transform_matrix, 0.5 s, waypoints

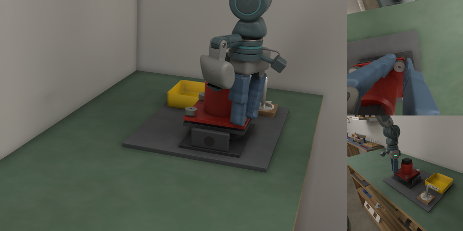R 509 154 90, 0 1 -100, 16 99 1, 24. Camera 40 1086 488, 53 -77 -36, -82 -58 4
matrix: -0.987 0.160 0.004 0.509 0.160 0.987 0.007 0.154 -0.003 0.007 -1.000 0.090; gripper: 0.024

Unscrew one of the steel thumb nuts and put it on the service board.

matrix: -0.916 -0.401 -0.001 0.503 -0.401 0.916 -0.005 0.149 0.003 -0.004 -1.000 0.089; gripper: 0.000
